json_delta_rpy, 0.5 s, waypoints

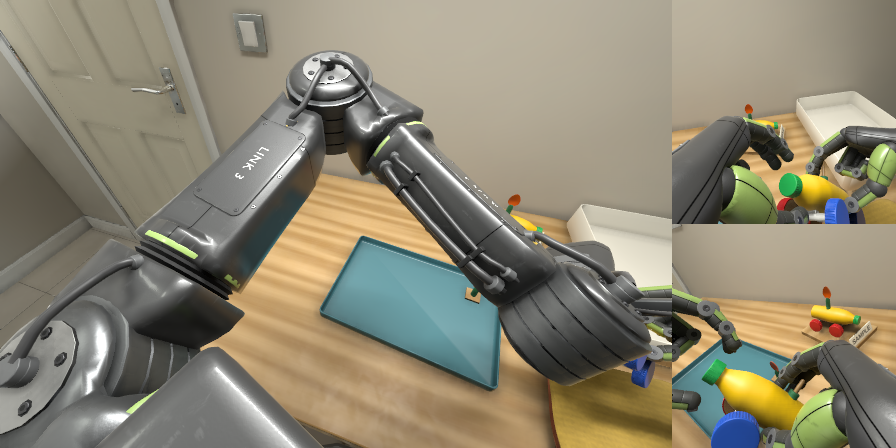R 460 -150 980, -41 65 -64, 85 52 -1, 34, tips 14 21 124, 23 71 125, 6 70 125, -10 43 56, -22 42 51. L 428 -99 1037, 35 -53 -77, -92 -35 -18, 46, tips 15 -16 124, 24 -78 125, 6 -78 125, -10 -40 66, -22 -39 60. Base. Camera 88 48 1348, 57 44 -69, 61 -79 0

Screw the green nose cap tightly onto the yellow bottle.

{"right": {"position": {"x": 0.2, "y": -0.2, "z": -0.1}, "grip": 0.20, "thumb": {"thumb_x": 2.6, "thumb_y": 29.1, "thumb_z": -8.2}, "index": {"index_x": -0.6, "index_y": -14.0, "index_z": -3.0}, "middle": {"middle_x": -0.3, "middle_y": -12.1, "middle_z": -4.0}, "ring": {"ring_x": -0.2, "ring_y": -0.6, "ring_z": -0.2}, "little": {"little_x": 0.3, "little_y": 0.1, "little_z": 0.0}}, "left": {"position": {"x": 1.7, "y": -4.0, "z": -1.3}, "rotation": {"roll": 0.0, "pitch": 0.0, "yaw": -0.1}, "grip": 0.32, "thumb": {"thumb_x": 0.1, "thumb_y": -7.4, "thumb_z": 0.1}, "index": {"index_x": 0.0, "index_y": 10.0, "index_z": 0.0}, "middle": {"middle_x": 0.0, "middle_y": 8.0, "middle_z": 0.0}, "ring": {"ring_x": -0.1, "ring_y": 0.0, "ring_z": -0.4}, "little": {"little_x": 0.2, "little_y": 0.1, "little_z": 0.0}}}
